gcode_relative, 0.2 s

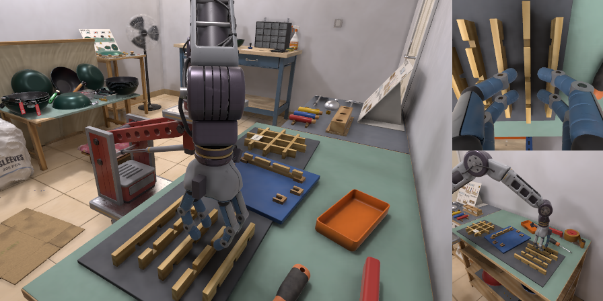R 682 -556 62, 0 0 -100, 100 2 0, 28, tips 18 -22 147, 18 22 146, -18 22 147, -18 -22 147. Base. Camera 878 -882 406, -43 80 -43, 87 49 4

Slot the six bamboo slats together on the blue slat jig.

G91 G1 X0.3 Y-0.5 Z-10.1 A0.0 B0.0 C0.0 S28.1
